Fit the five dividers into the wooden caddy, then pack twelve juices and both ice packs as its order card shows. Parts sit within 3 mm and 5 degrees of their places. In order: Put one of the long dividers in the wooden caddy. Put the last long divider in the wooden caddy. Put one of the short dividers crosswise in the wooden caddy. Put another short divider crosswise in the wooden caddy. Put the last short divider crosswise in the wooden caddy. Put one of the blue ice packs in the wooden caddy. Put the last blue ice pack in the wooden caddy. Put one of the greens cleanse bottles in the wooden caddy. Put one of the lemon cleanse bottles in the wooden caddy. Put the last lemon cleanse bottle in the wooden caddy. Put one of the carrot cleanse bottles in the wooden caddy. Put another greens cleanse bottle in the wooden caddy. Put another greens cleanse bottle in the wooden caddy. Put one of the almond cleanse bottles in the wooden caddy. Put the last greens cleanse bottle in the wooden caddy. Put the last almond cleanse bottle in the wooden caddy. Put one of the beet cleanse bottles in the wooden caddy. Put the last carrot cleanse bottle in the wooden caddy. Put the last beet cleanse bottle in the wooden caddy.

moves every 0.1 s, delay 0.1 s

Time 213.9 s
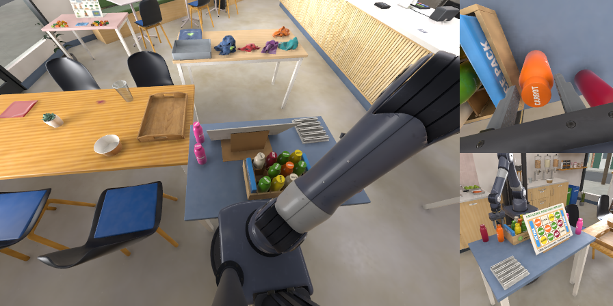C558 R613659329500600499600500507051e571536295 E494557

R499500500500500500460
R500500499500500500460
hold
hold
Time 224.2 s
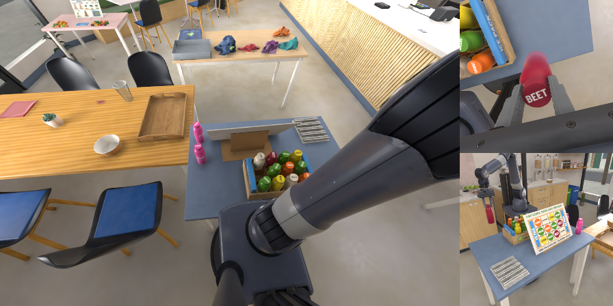C558 R619618315500600500600500507035e555527277 E494557

R447493509
R447495509
R447495509
R448495510
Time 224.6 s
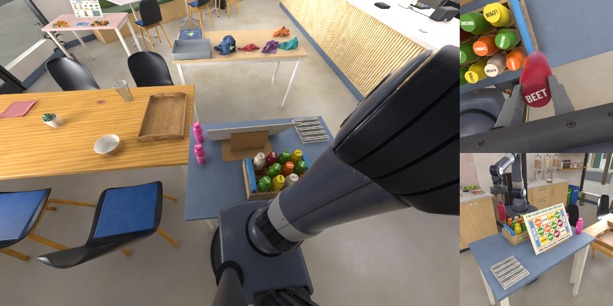C558 R594615319500600500600500507035e537524267 E494557

R447495510
R447495510
R447495510
R447495510
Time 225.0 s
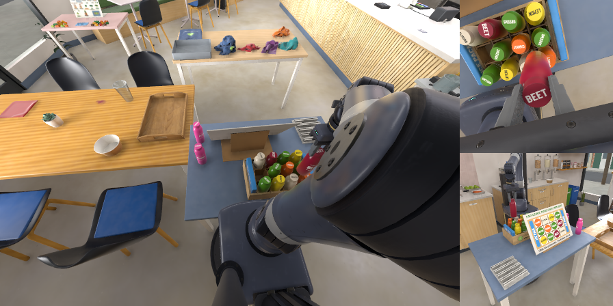C558 R574614323500600500600500507035e531524259 E494557

R447496510
R447497510
R448505510
R453514509
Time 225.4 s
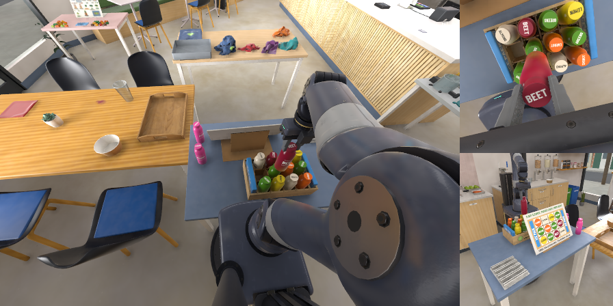C558 R551613327501600500600499507035e532526251 E494557

R466529507
R480540504
R491536502
R498524500
